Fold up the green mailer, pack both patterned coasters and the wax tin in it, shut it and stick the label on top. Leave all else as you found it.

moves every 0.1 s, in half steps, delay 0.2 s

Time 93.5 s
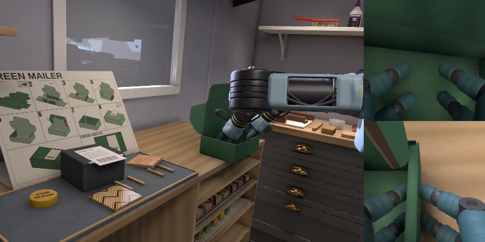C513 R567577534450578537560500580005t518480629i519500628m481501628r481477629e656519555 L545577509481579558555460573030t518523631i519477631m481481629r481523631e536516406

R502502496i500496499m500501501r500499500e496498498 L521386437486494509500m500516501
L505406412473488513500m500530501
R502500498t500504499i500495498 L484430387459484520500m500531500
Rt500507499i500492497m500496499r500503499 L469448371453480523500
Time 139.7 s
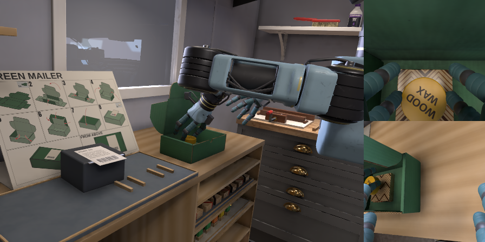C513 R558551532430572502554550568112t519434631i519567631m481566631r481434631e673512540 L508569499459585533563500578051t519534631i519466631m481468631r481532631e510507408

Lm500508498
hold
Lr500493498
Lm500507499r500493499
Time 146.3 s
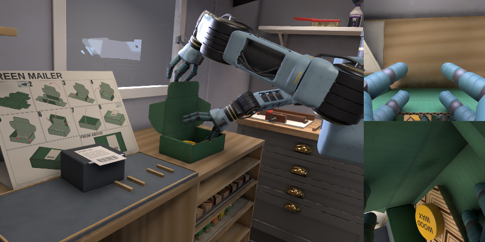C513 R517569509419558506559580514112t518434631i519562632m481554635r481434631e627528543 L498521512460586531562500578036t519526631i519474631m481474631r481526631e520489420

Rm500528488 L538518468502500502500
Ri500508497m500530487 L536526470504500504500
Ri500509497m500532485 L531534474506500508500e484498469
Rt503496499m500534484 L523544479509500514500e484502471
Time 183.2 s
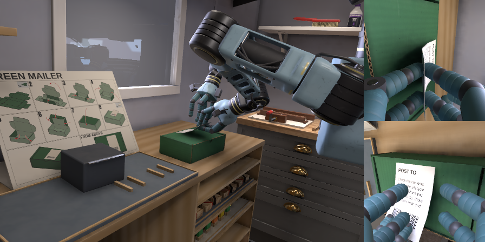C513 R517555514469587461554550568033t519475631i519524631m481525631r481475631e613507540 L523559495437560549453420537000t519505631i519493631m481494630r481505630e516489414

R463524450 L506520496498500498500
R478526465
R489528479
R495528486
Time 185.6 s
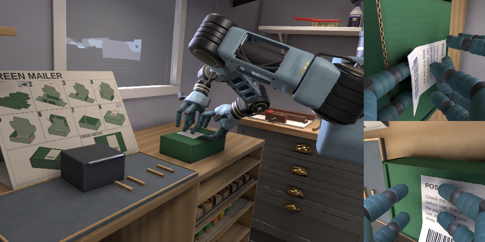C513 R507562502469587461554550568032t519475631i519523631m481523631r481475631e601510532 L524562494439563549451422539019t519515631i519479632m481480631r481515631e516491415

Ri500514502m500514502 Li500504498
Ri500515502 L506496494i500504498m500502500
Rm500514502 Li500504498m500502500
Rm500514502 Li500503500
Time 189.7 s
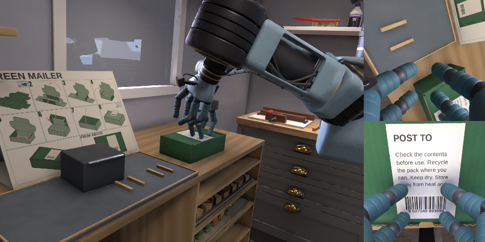C513 R521563496500600500562500578033t519475631i519525631m481524631r481476631e593497523 L503543450463588529453455576014t519515631i519485631m481485631r481515631e513489358

R504482500i500502501m500503501
hold
hold
hold
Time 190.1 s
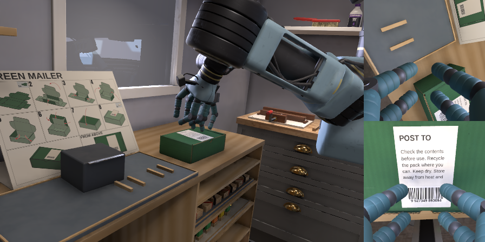C513 R521558496500600500562500578034t519475631i519525631m481524631r481476631e593495523 L504543449463588529454455576014t519515631i519485631m481485631r481515631e513489358

hold
R504498500
L504498500
L506498500
hold
L504498500
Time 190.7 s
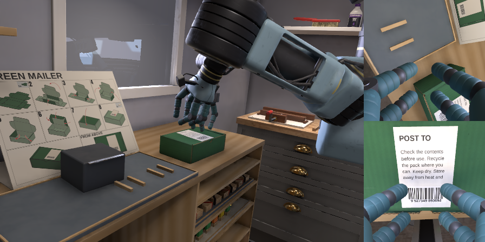C513 R521558496500600500562500578034t519475631i519525631m481525631r481476631e593495522 L504543449463588529454455576014t519515631i519485631m481485631r481515631e513489358

hold
hold
R542480532500500508500t500488500i500512500m500513500r500487500 L486476465t500512500i500488500m500489500r500512500
R582460564503502518500t500476500i500524500m500525500r500475500 L472456433t500524500i500476500m500477500r500524500
R613442588503502526500t500469500i500532500m500532500r500468500 L476458435t500534500i500466500m500466500r500534500
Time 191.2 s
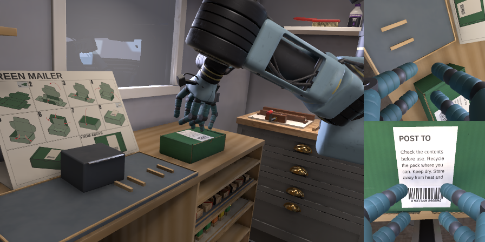C513 R521558497500600500562500578035t519474631i519525631m481525631r481475631e595495524 L504542449463588529454455576014t519515631i519485631m481484631r481515631e513490356

R623438592503502528500e663472585 L492474464t500533499i500466499m500465499r500534499
R621438594501502526500 Lt500522499m500475499
R617440596501502524500
R617442594501502524500 Lr500506499
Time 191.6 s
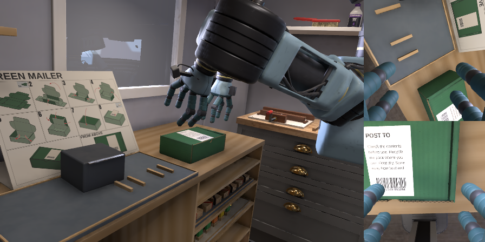C513 R539549511484599503563508578095t519444631i519554632m481555632r481446631e622489540 L500536440463588530454455576084t519552631i519451632m481451632r481549632e517494348

R613444586503502524500 Lm500498500
R581460558
R544478530
R513494509500500500500
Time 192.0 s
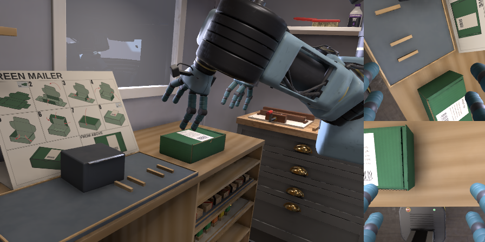C513 R556540525471596504562516577100t519442631i519558631m481558631r481442631e645493544 L500537440463588529454455576099t519558631i519443631m481442631r481557631e517493348

hold
hold
hold
hold
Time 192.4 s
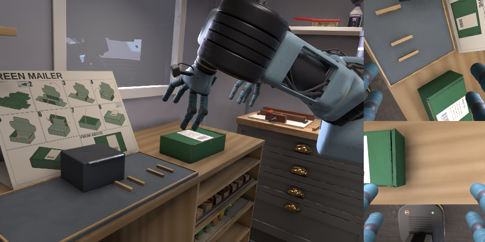C513 R561538529468595504561517577100t519442631i519558631m481558631r481442631e652495544 L500537440463588529454455576099t519558631i519443631m481442631r481558631e517493348

R504498498 L504498498
hold
R502498498
L502498498
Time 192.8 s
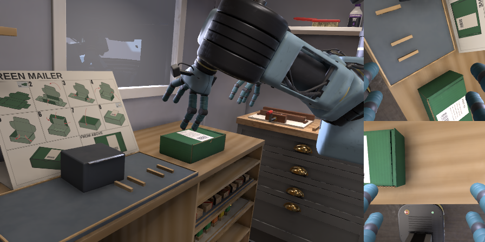C513 R561537529468595504561517577100t519442631i519558631m481558631r481442631e652495544 L500536440463588529454455576099t519558631i519443631m481442631r481558631e517493348

hold
hold
hold
hold
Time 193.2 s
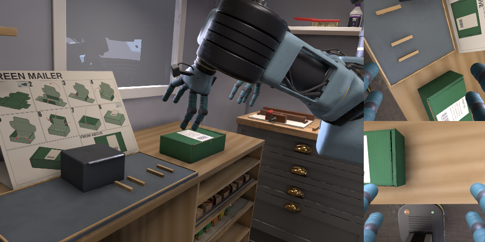C513 R561537529468595504561517577100t519442631i519558631m481558631r481442631e652495544 L500536440463588529454455576099t519558631i519443631m481442631r481558631e517493348

hold
hold
hold
hold
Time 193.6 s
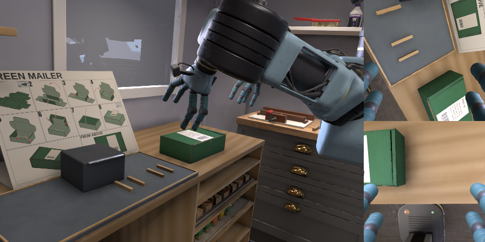C513 R561537529468595504561517577100t519442631i519558631m481558631r481442631e652495544 L500536440463588529454455576099t519558631i519443631m481442631r481558631e517493348

done
